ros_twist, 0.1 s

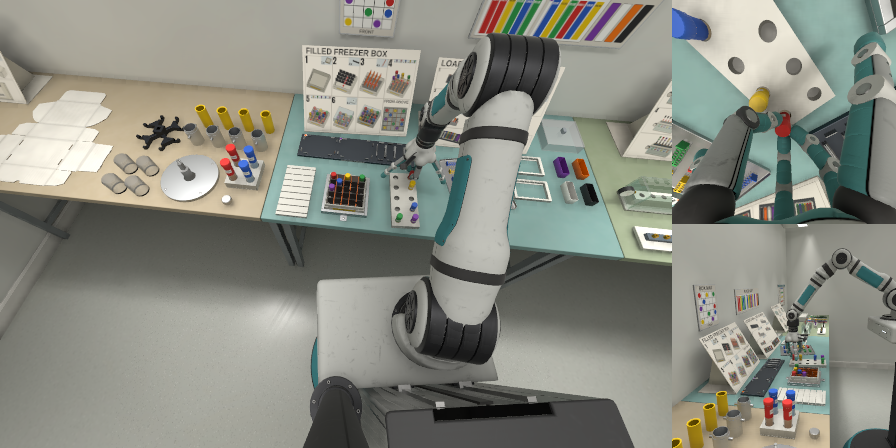R 607 -121 56, 0 0 -100, 99 -17 0, 16, tips 0 -17 146, 104 -34 137, 9 12 146, -9 13 147, -104 -34 136. Base. Camera 6 183 855, 45 -2 -89, -5 -100 0

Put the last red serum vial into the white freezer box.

twist: {linear: {x: 0.001, y: 0.010, z: 0.000}, angular: {x: 0.00, y: 0.00, z: 0.00}}
gripper: {position: 0.001}
thumb: {thumb_x: 0.000, thumb_y: 0.000, thumb_z: 0.000}
index: {index_x: 0.000, index_y: 0.000, index_z: 0.000}
middle: {middle_x: 0.000, middle_y: 0.000, middle_z: 0.000}
ring: {ring_x: 0.000, ring_y: 0.000, ring_z: 0.000}
little: {little_x: 0.000, little_y: 0.000, little_z: 0.000}
cmd_vel: {linear: {x: 0.000, y: 0.000}, angular: {z: 0.00}}
